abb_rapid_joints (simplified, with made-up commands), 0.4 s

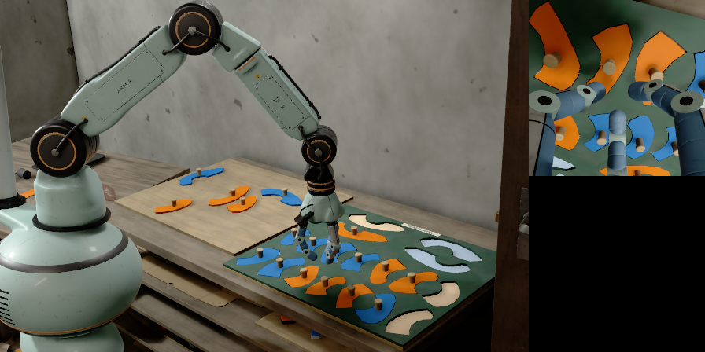R joints 48 44 97 5 37 -124, 345 -400 83, -1 -1 -100, 31 95 -1, 27, tips 0 -21 146, 19 11 146, -19 11 147. Torso joints 313. Base. Camera -719 -1339 817, 65 67 -36, 70 -71 -6
MoveAbsJ [48.0,43.7,96.7,5.0,36.5,-123.6], v10, fine, tool0;
g_MoveTo 26.8;
Set_thumb [0.0,-21.2,146.4];
Set_index [18.6,10.6,146.2];
Set_middle [-18.5,11.0,146.7];
Set_torso [313.4];
Set_base [0.0,0.0,0.0];

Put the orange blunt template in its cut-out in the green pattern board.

MoveAbsJ [38.8,37.3,110.2,5.8,29.5,-113.7], v300, fine, tool0;
g_MoveTo 26.9;
Set_thumb [0.0,-21.3,146.4];
Set_index [18.7,10.7,146.1];
Set_middle [-18.7,11.0,146.6];
